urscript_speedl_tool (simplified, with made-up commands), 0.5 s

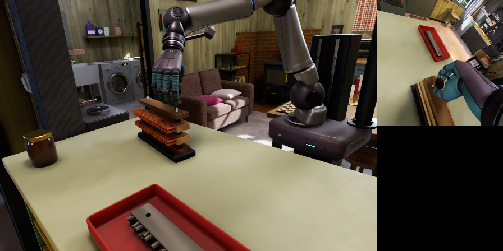R -42 166 650, 0 100 0, -21 0 -98, 25, tips 15 28 124, 21 68 125, 3 68 125, -12 63 122, -28 65 109. Base. Camera 1294, -1 35 94, 100 4 0

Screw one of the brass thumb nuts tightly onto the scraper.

speedl(in_tool([0.001, 0.001, 0.011, 0.00, 0.00, 0.00]), a=5)
rq_move(228)
set_thumb([0.000, 0.000, 0.000])
set_index([0.000, 0.000, 0.000])
set_middle([0.000, 0.000, 0.000])
set_ring([0.000, 0.000, 0.000])
set_little([0.000, 0.000, 0.000])
set_base([0.000, 0.000, 0.000])
